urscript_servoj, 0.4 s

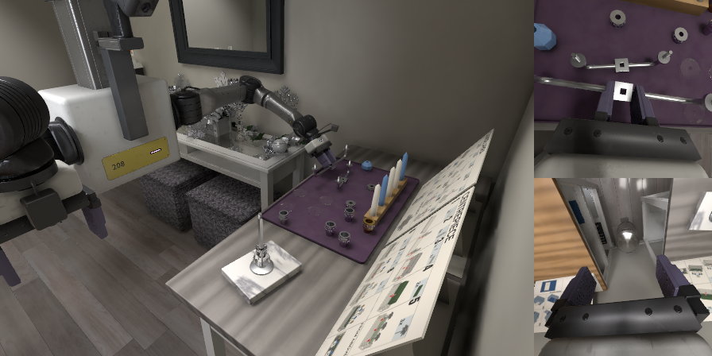R joints 111 56 -87 97 -75 109 -136, 500 -340 332, 0 0 -100, 0 100 0, 94. L joints 92 100 -110 109 -106 28 13, 434 578 75, 71 -4 -71, -6 -100 0, 27. Torso joints 352. Base. Camera 905 -400 593, -55 68 -48, 79 62 -2
servoj([1.9298, 0.9840, -1.5113, 1.6970, -1.3167, 1.8975, -2.3800]) # right
rq_move(0) # right
servoj([1.6005, 1.7512, -1.9244, 1.9049, -1.8558, 0.4889, 0.2256]) # left
rq_move(181) # left
set_torso([0.352])
set_base([0.000, 0.000, 0.0000])

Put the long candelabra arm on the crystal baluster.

servoj([1.6370, 1.6978, -1.7753, 2.0577, -1.8383, 0.6810, 0.2740]) # left
rq_move(255) # left
